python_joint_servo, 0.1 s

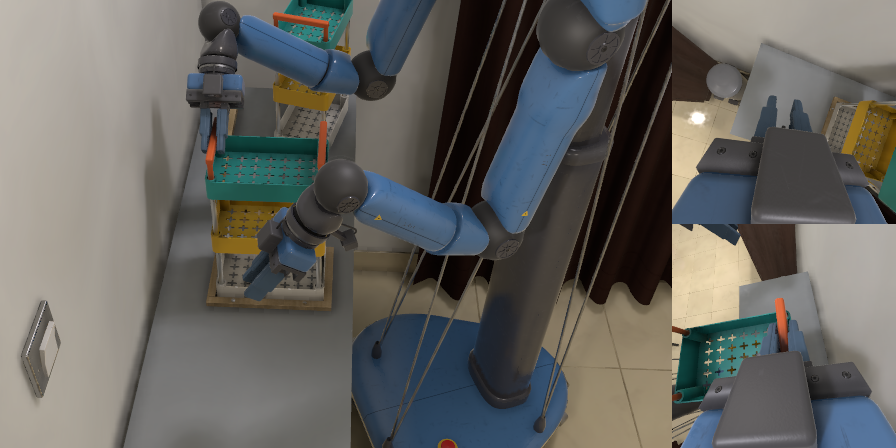R joints 7 12 111 52 -101 -55, 534 -94 346, 26 75 -61, 94 -34 -1, 16. L joints 2 5 124 7 -95 -9, 539 209 314, 55 -9 -83, -17 -99 0, 22. Torso joints 782. Base. Camera 714 1035 1264, -25 -67 -70, -95 32 3
right.servo_j([0.114, 0.214, 1.937, 0.904, -1.759, -0.967])
right.gripper.move(0.016)
left.servo_j([0.041, 0.080, 2.172, 0.115, -1.665, -0.164])
left.gripper.move(0.022)
torso.move(0.782)
base.move(0.000, 0.000, 0.000)

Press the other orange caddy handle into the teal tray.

right.servo_j([0.113, 0.204, 1.920, 0.897, -1.751, -0.982])
right.gripper.move(0.000)
left.servo_j([0.039, 0.083, 2.169, 0.114, -1.666, -0.163])
